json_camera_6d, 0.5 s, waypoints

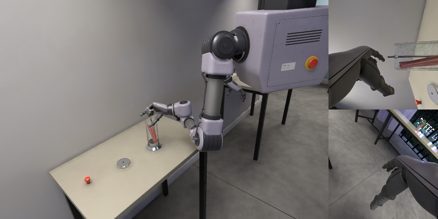R 511 -85 1493, 5 87 50, 93 15 -35, 96, tips 15 -12 123, 26 105 124, 5 106 125, -16 106 122, -40 102 103. L -101 53 1135, -79 61 -11, 56 63 -54, 56, tips 15 2 124, 25 -95 126, 5 -43 74, -11 -40 66, -27 -38 59. Base. Camera 763, -8 -89 -45
{"right": {"position": [0.511, -0.085, 1.493], "rotation": [0.374, -0.479, 0.795, 0.926, 0.145, -0.348], "gripper": 0.096, "thumb": [0.015, -0.012, 0.123], "index": [0.026, 0.105, 0.124], "middle": [0.005, 0.106, 0.125], "ring": [-0.016, 0.106, 0.122], "little": [-0.040, 0.102, 0.103]}, "left": {"position": [-0.101, 0.053, 1.135], "rotation": [0.253, 0.487, 0.836, 0.562, 0.630, -0.536], "gripper": 0.056, "thumb": [0.015, 0.002, 0.124], "index": [0.025, -0.095, 0.126], "middle": [0.005, -0.043, 0.074], "ring": [-0.011, -0.040, 0.066], "little": [-0.027, -0.038, 0.059]}, "base": [0.000, 0.000, 0.000]}

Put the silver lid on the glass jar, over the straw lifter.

{"right": {"position": [0.511, -0.085, 1.493], "rotation": [0.374, -0.479, 0.795, 0.926, 0.145, -0.348], "gripper": 0.096, "thumb": [0.015, -0.012, 0.123], "index": [0.026, 0.105, 0.124], "middle": [0.005, 0.106, 0.125], "ring": [-0.016, 0.106, 0.122], "little": [-0.040, 0.102, 0.103]}, "left": {"position": [-0.151, 0.123, 1.117], "rotation": [0.387, 0.009, 0.922, 0.821, 0.451, -0.350], "gripper": 0.071, "thumb": [0.016, 0.012, 0.123], "index": [0.026, -0.105, 0.125], "middle": [0.005, -0.043, 0.074], "ring": [-0.011, -0.040, 0.066], "little": [-0.027, -0.038, 0.059]}, "base": [0.000, 0.000, 0.000]}
